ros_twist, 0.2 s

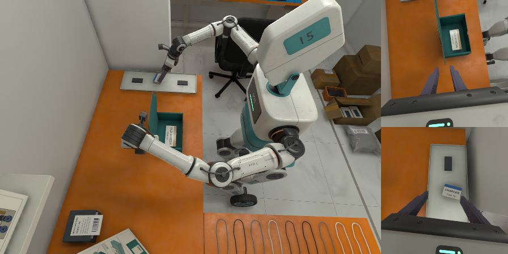R 601 -400 842, 42 -3 -91, -13 -99 -3, 105. L 609 191 978, 0 -33 -94, -100 0 0, 36. Base. Camera 461 603 1793, -4 -54 -84, -100 -1 5

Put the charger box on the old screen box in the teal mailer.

right_twist: {linear: {x: 0.042, y: -0.111, z: -0.008}, angular: {x: -0.09, y: 0.11, z: -0.50}}
right_gripper: {position: 0.105}
left_twist: {linear: {x: 0.000, y: 0.000, z: 0.000}, angular: {x: 0.00, y: 0.00, z: 0.00}}
left_gripper: {position: 0.036}
cmd_vel: {linear: {x: 0.000, y: 0.000}, angular: {z: 0.00}}
